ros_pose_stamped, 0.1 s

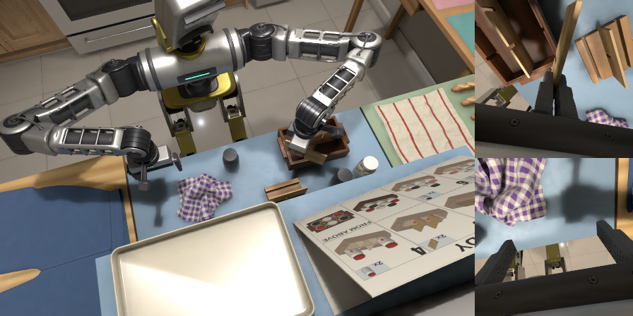R 327 -188 981, 0 0 -100, 0 -100 0, 110. L 374 239 978, 0 0 -100, 75 -66 0, 5. Base. Camera 713 -22 1849, -38 7 -92, 28 96 -4
right_pose: {position: {x: 0.3267, y: -0.1875, z: 0.9814}, orientation: {x: -1.000, y: 0.000, z: 0.000, w: 0.001}}
right_gripper: {position: 0.1100}
left_pose: {position: {x: 0.3735, y: 0.2392, z: 0.9782}, orientation: {x: -0.912, y: -0.411, z: 0.001, w: 0.001}}
left_gripper: {position: 0.0045}
base: {forward: 0.0000, left: 0.0000, turn_left: 0.000}

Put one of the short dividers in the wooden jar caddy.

right_pose: {position: {x: 0.3266, y: -0.1875, z: 0.9814}, orientation: {x: -1.000, y: 0.000, z: 0.000, w: 0.000}}
left_pose: {position: {x: 0.3617, y: 0.2589, z: 0.9792}, orientation: {x: -0.938, y: -0.346, z: 0.001, w: 0.001}}
left_gripper: {position: 0.0004}
